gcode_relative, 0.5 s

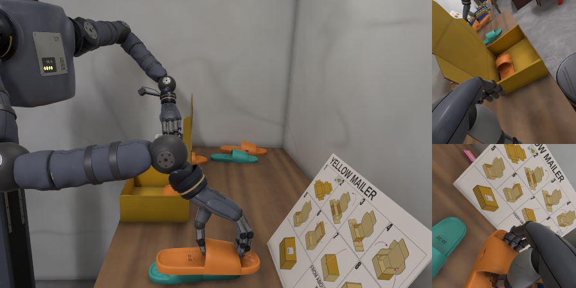R 661 -292 128, 5 -13 -99, 94 34 0, 51, tips 15 15 124, 21 81 126, 4 80 125, -12 83 122, -28 77 109. L 327 383 152, 0 0 -100, -42 91 0, 88, tips 16 5 125, 21 -98 125, 4 -98 125, -12 -98 122, -27 -97 106. Base. Camera 753 -928 529, -16 95 -28, 98 18 4

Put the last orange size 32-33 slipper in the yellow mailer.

T1 G91 G1 X-25.4 Y15.2 Z0.8 A0.0 B0.0 C4.5 S34.5
T1 M100 (ring) -0.2 -1.6 -0.3
T2 G91 G1 X0.0 Y0.0 Z0.0 A0.0 B0.0 C0.0 S87.9
